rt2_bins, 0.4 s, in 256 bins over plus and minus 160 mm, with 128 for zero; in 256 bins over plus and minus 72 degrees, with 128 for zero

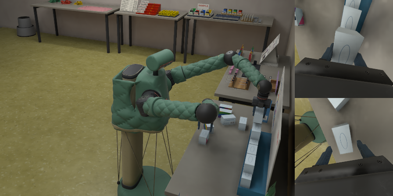R 472 -50 107, 0 0 -100, 100 -6 0, 79. L 819 -91 321, 0 0 -100, 100 -7 0, 55. Base. Camera 679 -1992 1334, -29 84 -46, 94 33 1

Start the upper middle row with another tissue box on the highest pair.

0 128 129 128 128 128 128 72 128 129 128 128 128 128 131 128 128 128
